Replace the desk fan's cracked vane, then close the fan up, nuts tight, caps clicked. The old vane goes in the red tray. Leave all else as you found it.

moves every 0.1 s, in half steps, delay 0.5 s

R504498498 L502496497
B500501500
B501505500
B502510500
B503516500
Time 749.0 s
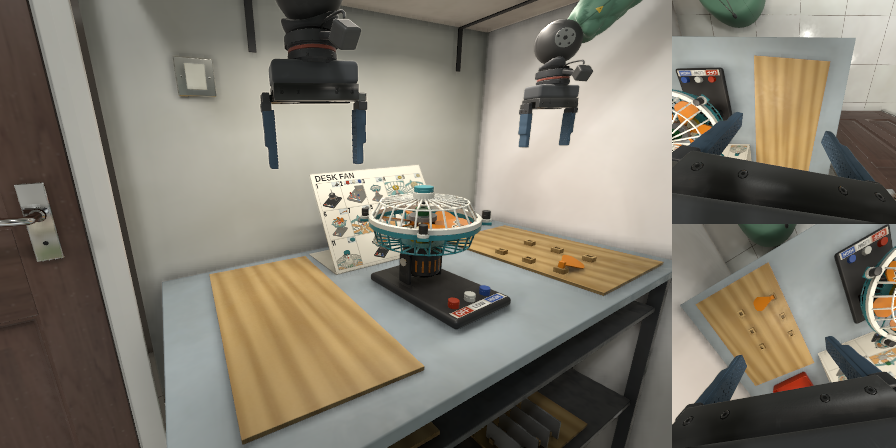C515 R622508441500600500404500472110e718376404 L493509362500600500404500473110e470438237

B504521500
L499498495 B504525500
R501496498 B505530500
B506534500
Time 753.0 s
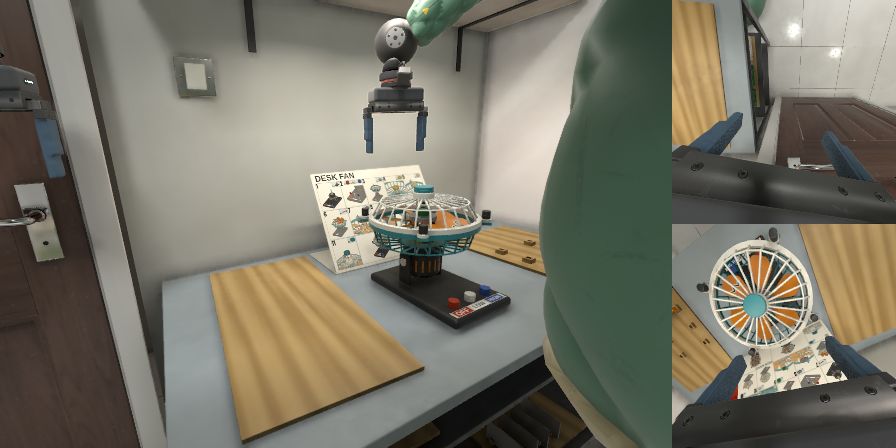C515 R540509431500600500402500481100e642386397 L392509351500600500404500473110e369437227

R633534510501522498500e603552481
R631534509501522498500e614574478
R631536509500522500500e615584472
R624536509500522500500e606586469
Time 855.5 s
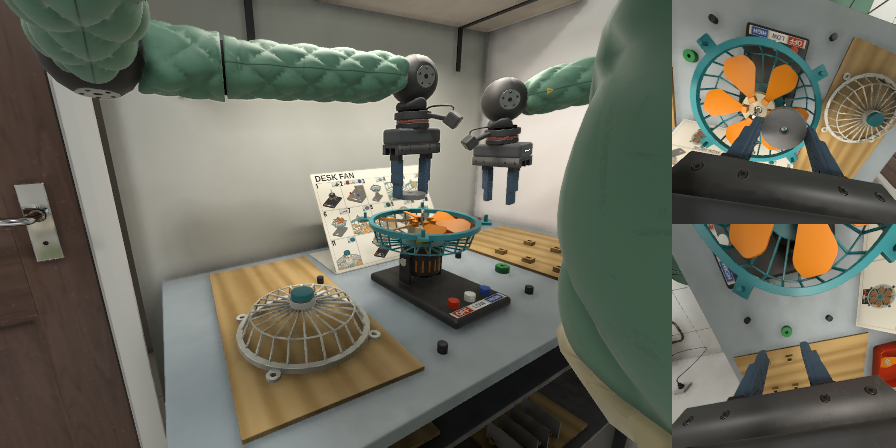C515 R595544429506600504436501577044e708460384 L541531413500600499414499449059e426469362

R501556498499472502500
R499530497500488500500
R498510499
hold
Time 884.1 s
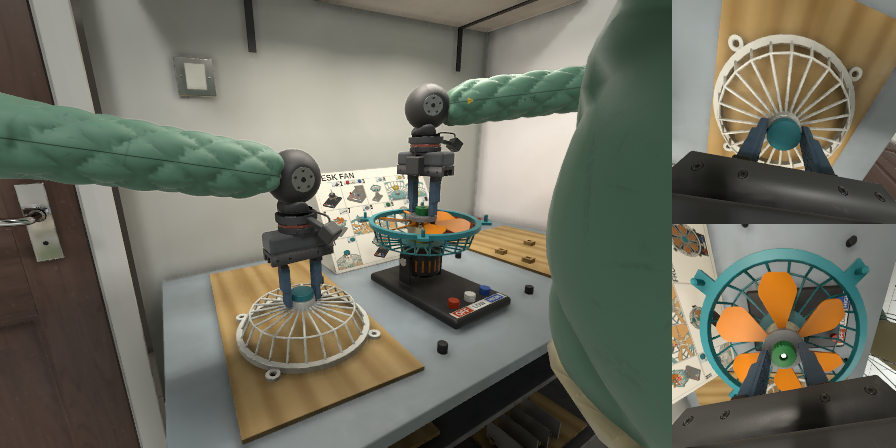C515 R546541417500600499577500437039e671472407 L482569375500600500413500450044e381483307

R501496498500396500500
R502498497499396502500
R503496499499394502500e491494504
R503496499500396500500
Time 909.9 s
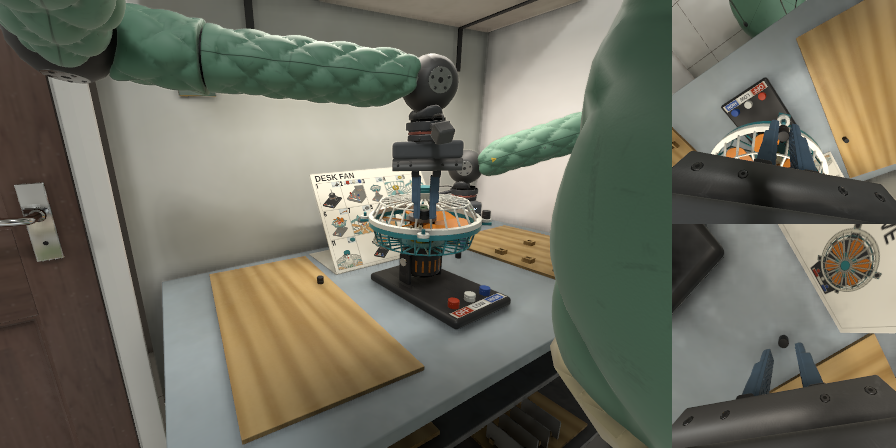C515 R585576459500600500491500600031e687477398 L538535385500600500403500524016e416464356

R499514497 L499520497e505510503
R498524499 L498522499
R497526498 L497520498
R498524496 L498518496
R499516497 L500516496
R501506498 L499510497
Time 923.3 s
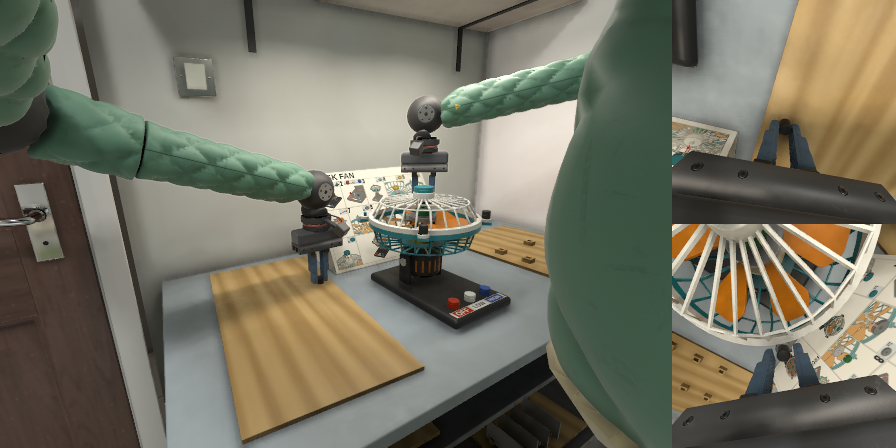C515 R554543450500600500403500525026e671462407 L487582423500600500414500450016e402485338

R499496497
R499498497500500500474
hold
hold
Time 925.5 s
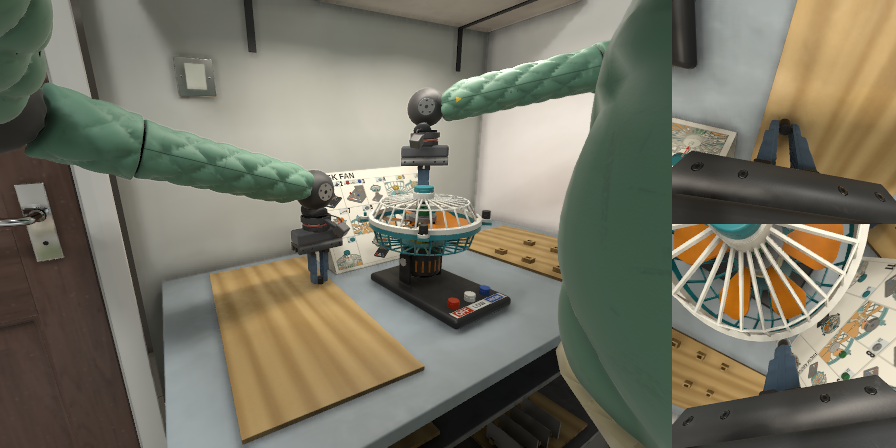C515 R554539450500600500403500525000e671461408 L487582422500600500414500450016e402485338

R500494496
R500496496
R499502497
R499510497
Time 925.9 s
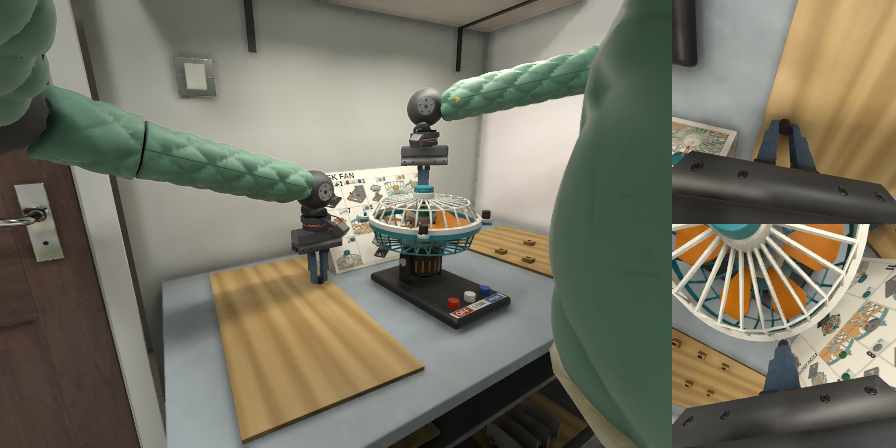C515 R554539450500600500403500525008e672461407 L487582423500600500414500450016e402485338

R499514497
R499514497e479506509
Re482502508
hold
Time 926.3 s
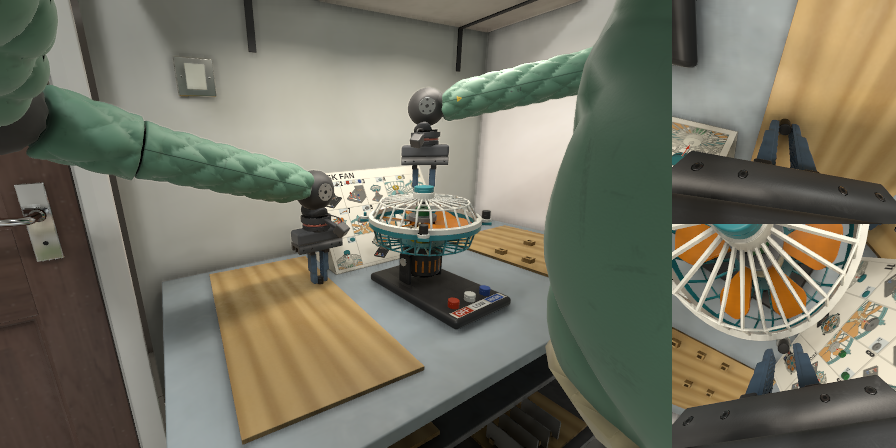C515 R554539449499600500403499525026e672461407 L487582423500600500414500450016e402485338

hold
R499496497500500500474
hold
hold
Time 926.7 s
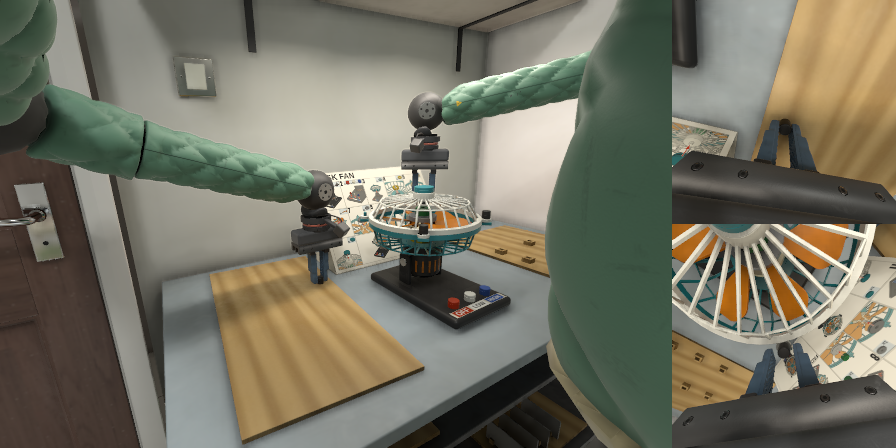C515 R554542449500600500403500525026e672461407 L487582423500600500414500450016e402485338

R501498498
hold
R501496498
R501492498
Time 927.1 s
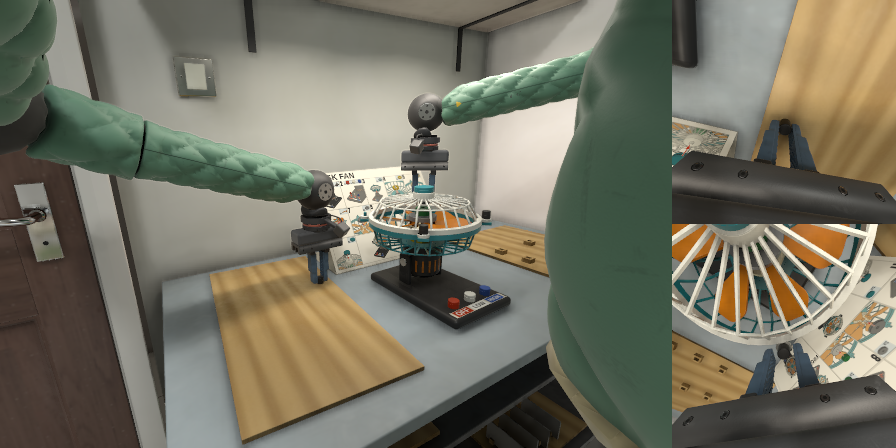C515 R554542449500600500403499525018e672461407 L487582422500600500414500450016e402485338

hold
hold
hold
R501492498500500500512
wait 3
R499490497 L501492498
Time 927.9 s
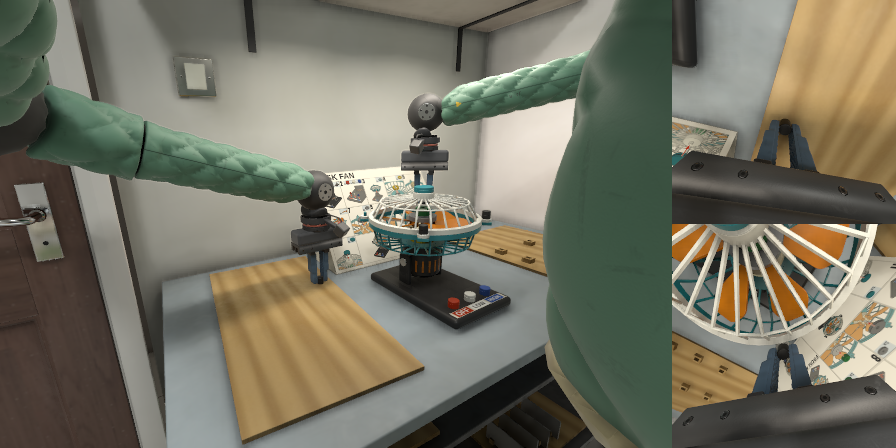C515 R554542449499600500403500525015e672461407 L487582422500600500414500450016e402485338

R498478499 L501480498502498501500
R515462495 L501458498502492501500e501484505
R544448488 L504432498500480500500e499472506
R576442484 L511408497498468499500e501468510
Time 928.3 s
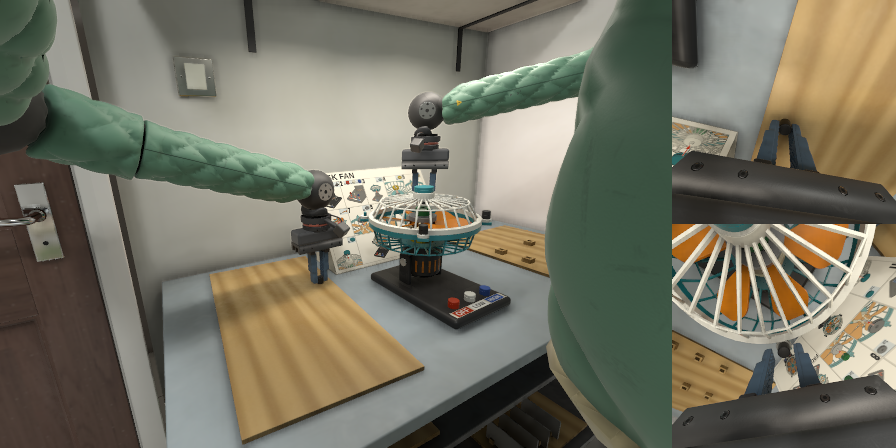C515 R555541449499600500403499525027e672461407 L487582422500600500414500450016e402485338

R605446477 L521388500500456500500e501466510
R620454477 L534382501500450500500e511464520
R622460476 L545386503500448500500e521462531
R624466477 L557394505498448499500
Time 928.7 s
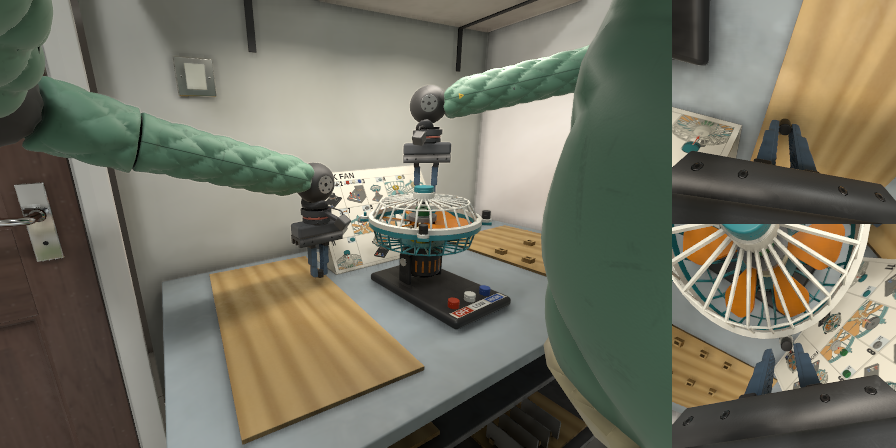C515 R558534449499600500403500526027e677458405 L487574423500600501417500444016e401481338

R624468477 L569402508498448499500
R618476476 L577422507500454500500
R606482476e566498434 L578448505500466500500e553488551
R582492482 L560478504500480500500e547494543
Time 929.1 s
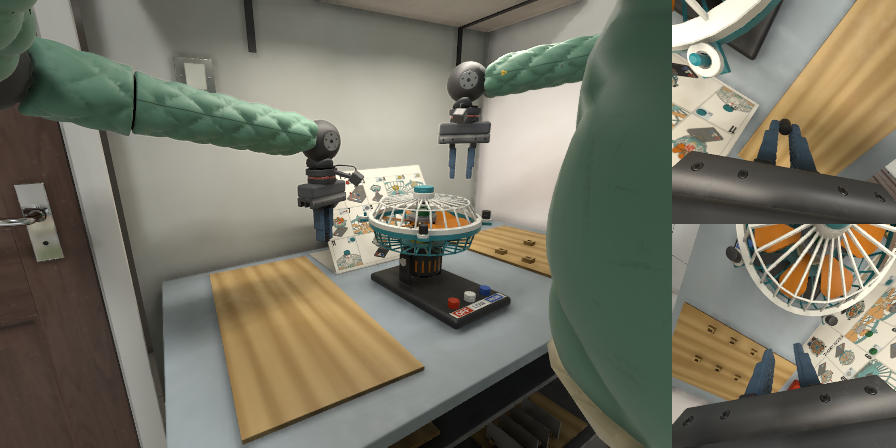C515 R583525444499600500403499525027e698454392 L494550423500600501442500418016e401471340

R551502488 L530504501e531506527
R523506492 L505516499e515520511
L496510500501500498500e507516504
L497500498
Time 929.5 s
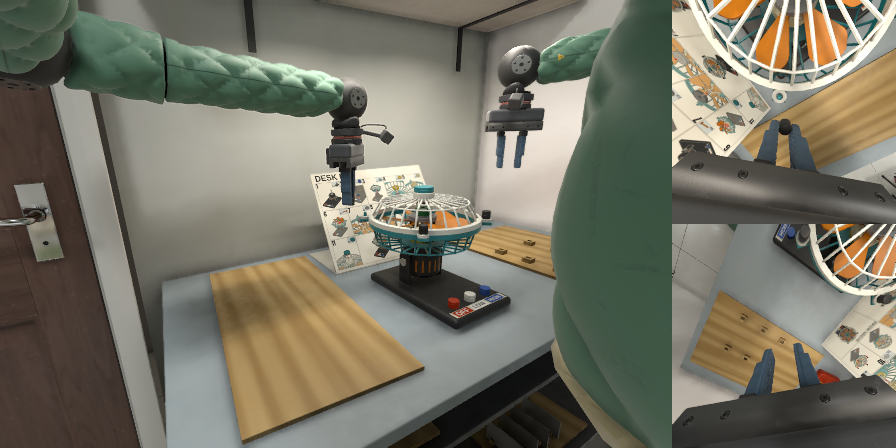C515 R605520440499600500403499525027e713454379 L508535425500600500470500405016e407467347

hold
L502496497
hold
hold
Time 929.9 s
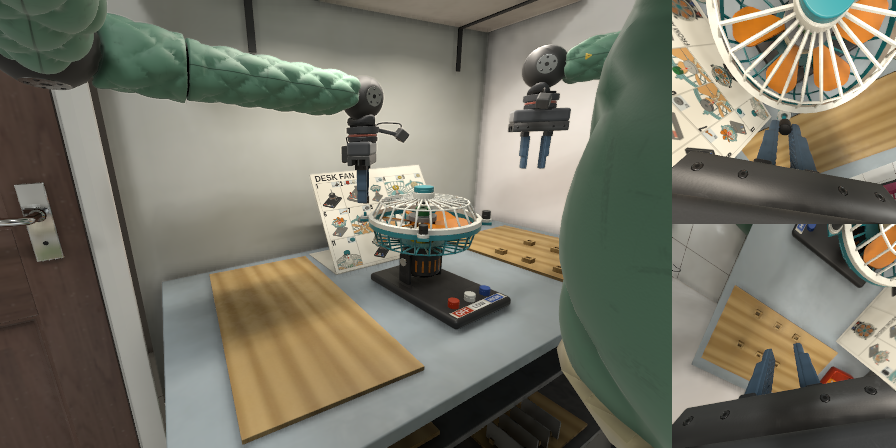C515 R616521439499600500403499525027e722454370 L514535426500600500475500403016e412467351

hold
hold
hold
hold
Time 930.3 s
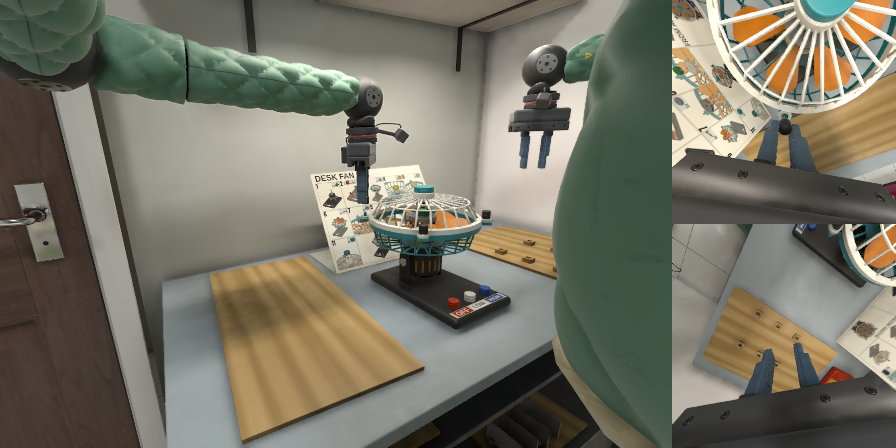C515 R616521438499600500403500525027e722454370 L514535426500600500475500403016e412467351

hold
L499508497
L499518497
L499524497
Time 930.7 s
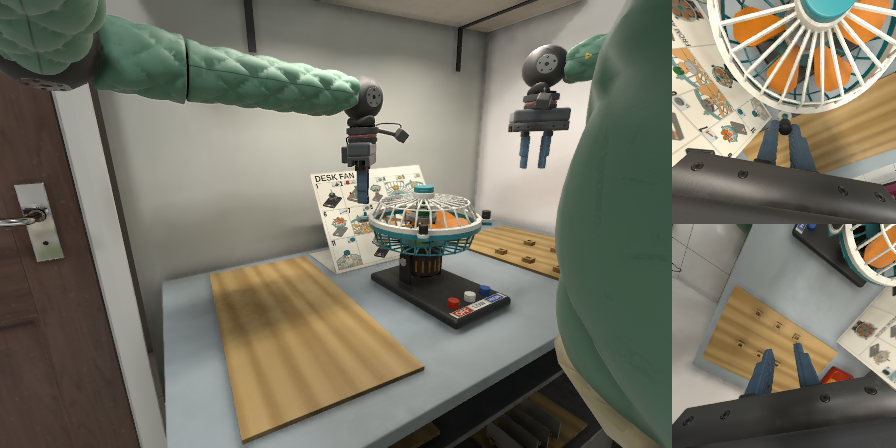C515 R616521439500600500403500525027e722454370 L514536426500600500475500403016e412467351

L497520498
L498518496
L499514497
L499506497
L499502497
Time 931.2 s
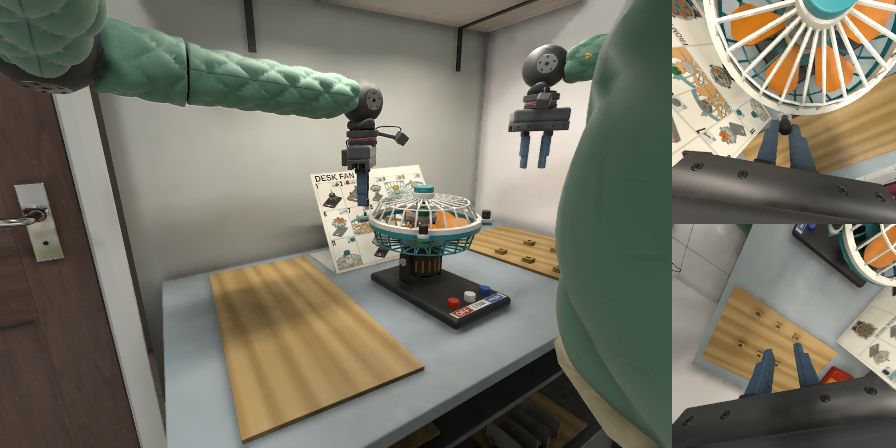C515 R616521439499600500403500525027e722454370 L514538426500600500475500403016e412469351

hold
hold
L499502497500500500511
hold
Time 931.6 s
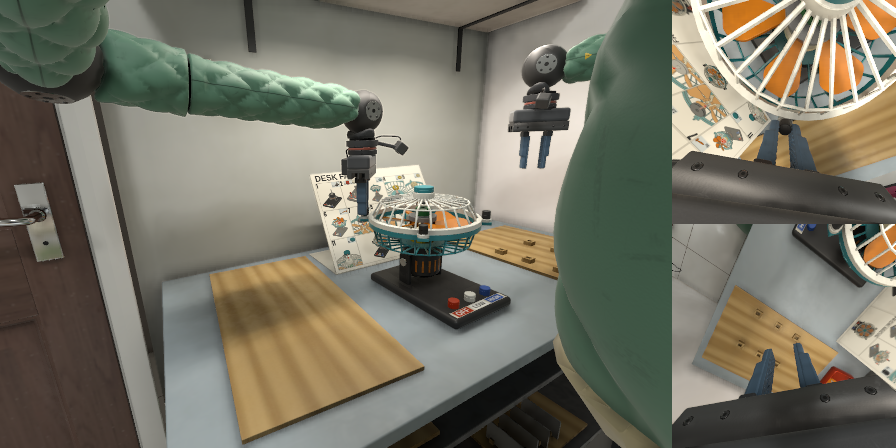C515 R616521439499600500403500525027e722454370 L514542426500600500475500403016e412470351

hold
hold
hold
hold
L498490496
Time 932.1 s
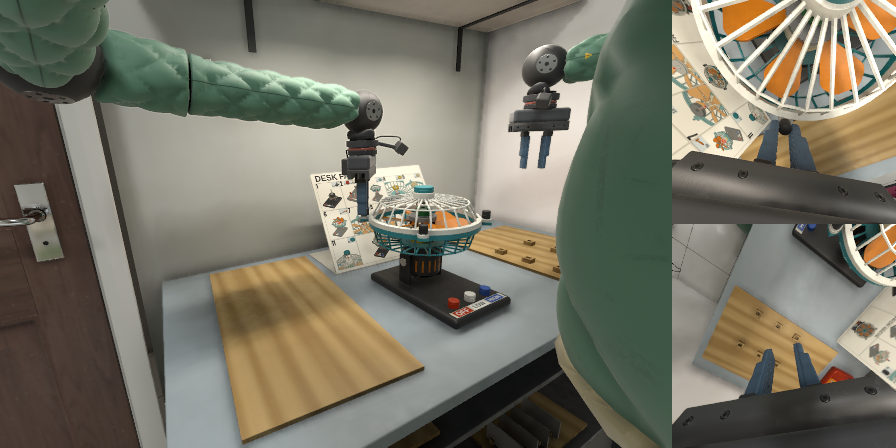C515 R616521439499600500403500525027e722454370 L514542426500600500475500403016e412471351

R498496496 L498484496
L499478497
L499476497
L498480499
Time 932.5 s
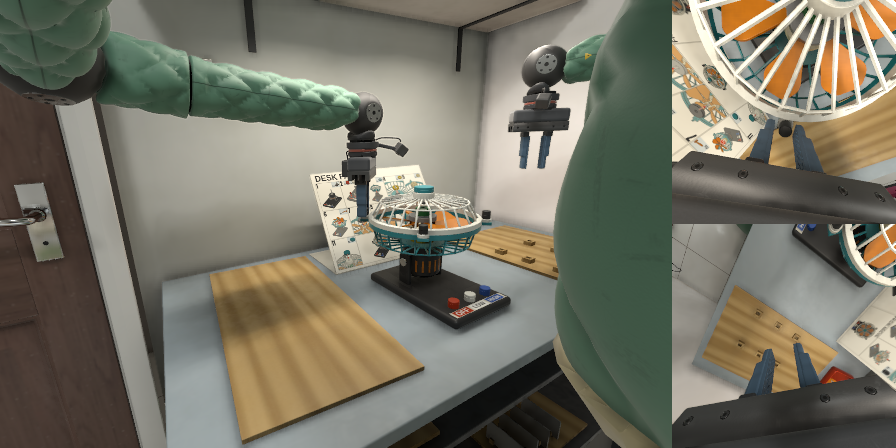C515 R616521439499600500403500525027e722454370 L514543426500600500475500403027e412471351

hold
L499496497
L499498497500500500474
hold
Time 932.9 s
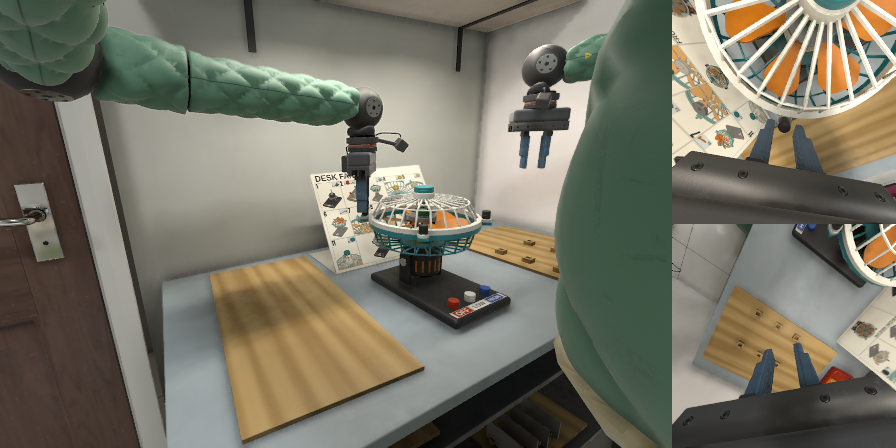C515 R616521438499600500403500525027e722454370 L514540426500600500475500403027e412470351

hold
hold
hold
L499504497e508504507
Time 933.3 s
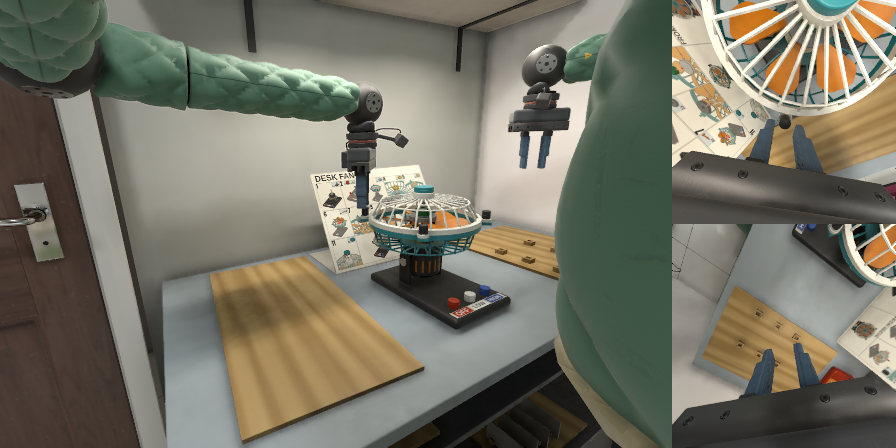C515 R616521439499600500403500525027e722454370 L514538426500600500475500403027e412469351

L499512497e509506508
L499518497
L498528496
L498536496
L498542496
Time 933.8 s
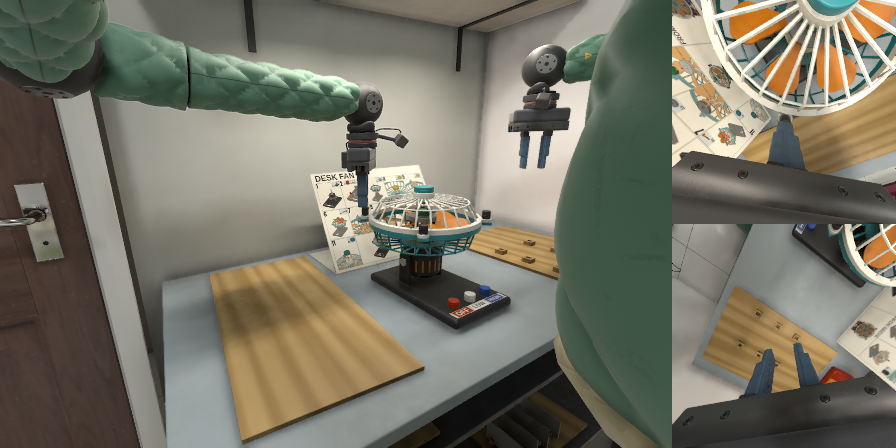C515 R616521439499600500403500525027e722454370 L514538426500600500475500403000e412469351

L498542496
hold
L498532496
L498520496
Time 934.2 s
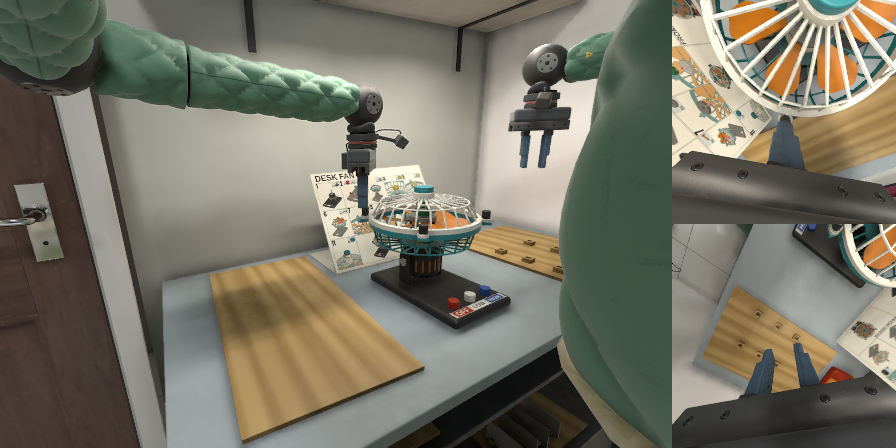C515 R616521438499600500403499525027e722454370 L514539426500600501475501403000e412469351

L498508496
L498498496500500500526
L499496497
hold
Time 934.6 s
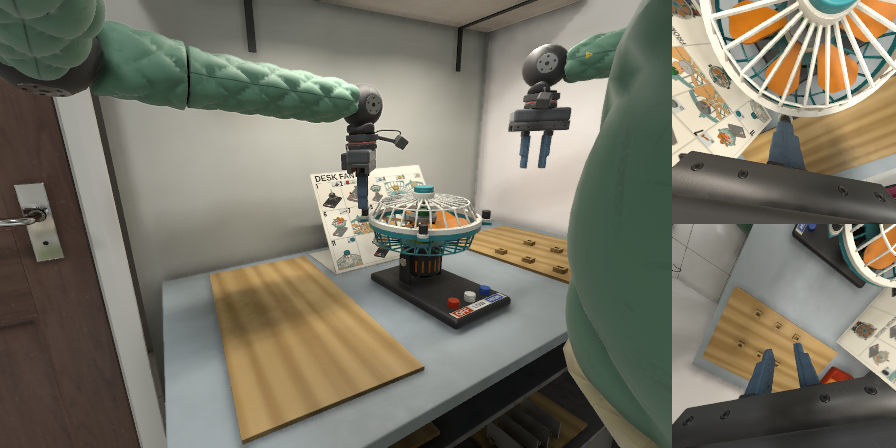C515 R616521438499600500403499525027e721454371 L514539426500600501475501403000e412469352

L500496493
hold
L498502496
L498510499
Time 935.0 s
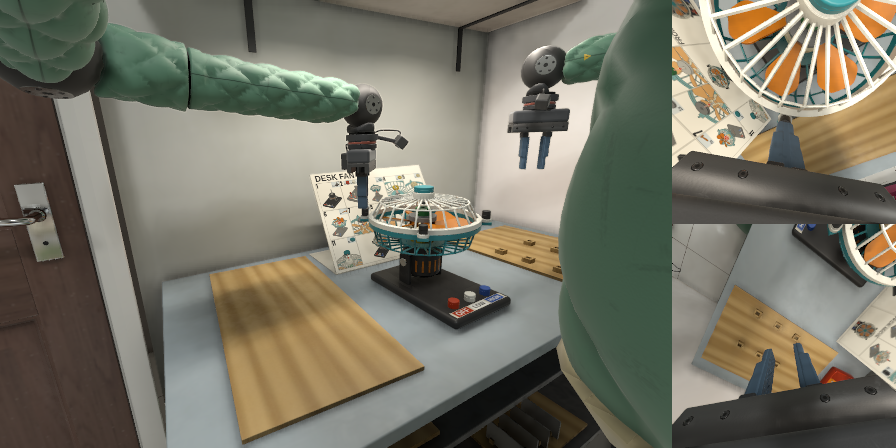C515 R616521439500600500403500525027e722454370 L514539426500600499475499403010e412469351

L499516497
L499514497
L499506497e509502508
L499500497
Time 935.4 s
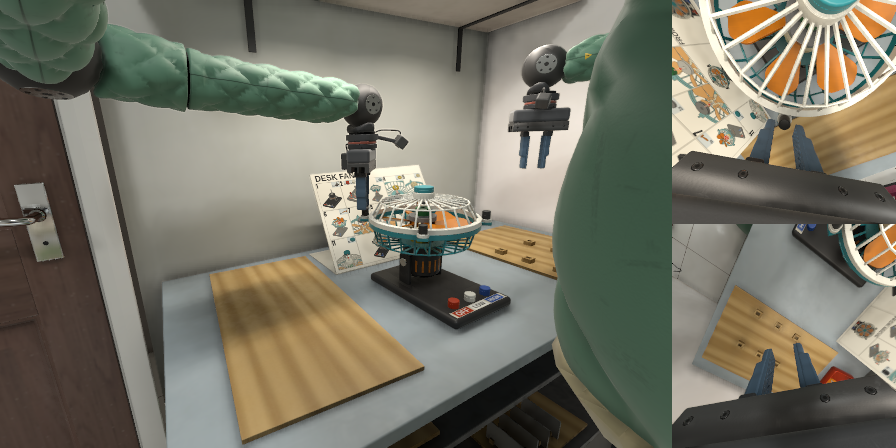C515 R616521438499600500403500525027e722454370 L514539426500600500475500403026e412469351

hold
L499498497500500500474
hold
hold
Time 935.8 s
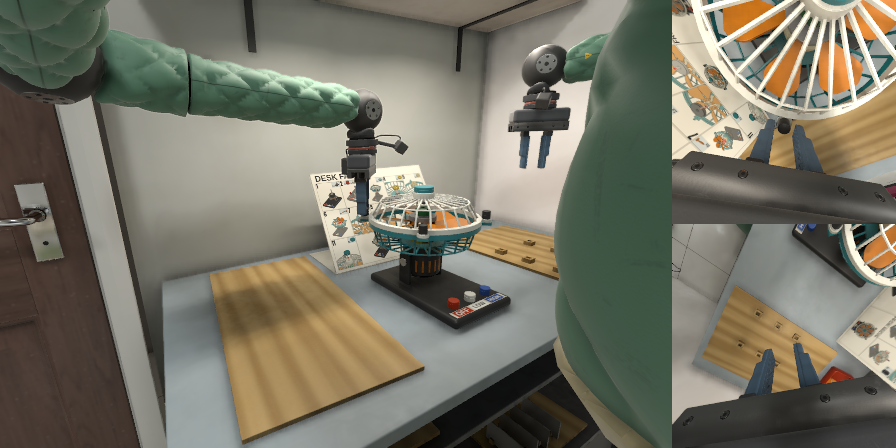C515 R616521439499600500403500525027e722454370 L514542426500600500475500403026e412470351

hold
hold
hold
hold
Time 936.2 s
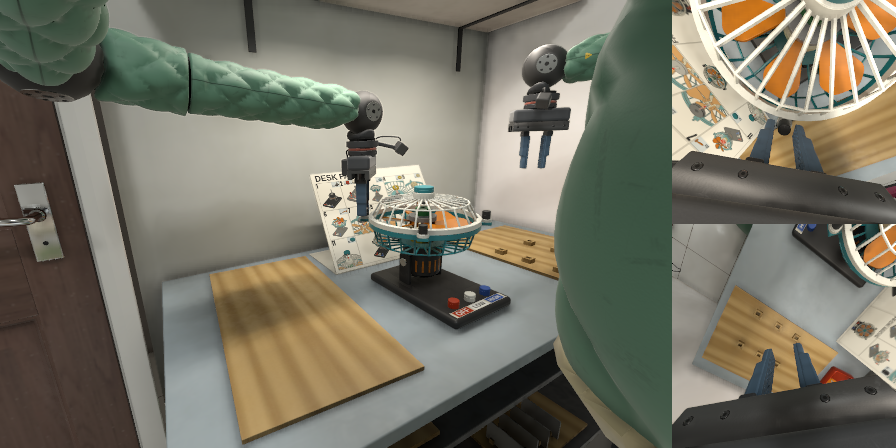C515 R616521438499600500403500525027e722454370 L514542426500600500475500403026e412470351

L499494497
L499492497
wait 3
L499492497502500501512
hold
hold
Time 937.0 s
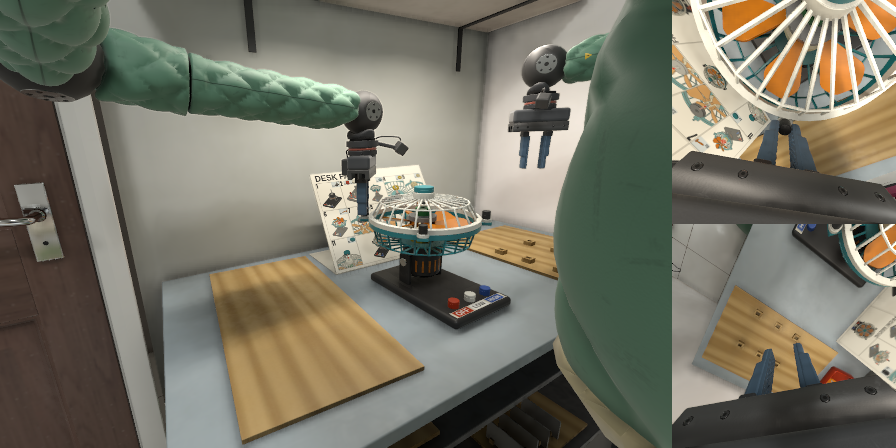C515 R616521439499600500403500525027e722454370 L514542426500600500475500403016e412470352

hold
L498492496
L497480498
L494460487
L487440467
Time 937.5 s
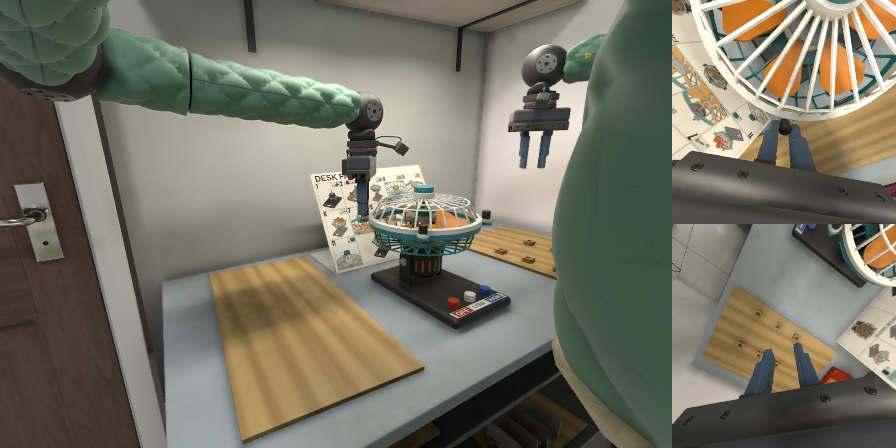C515 R616521439499600500403500525027e722454370 L514542426499600500475500403024e412470352

L475428439
L464428415e450466455
L457436402e444472445
Re489506515 L460452405498500499500e451482449
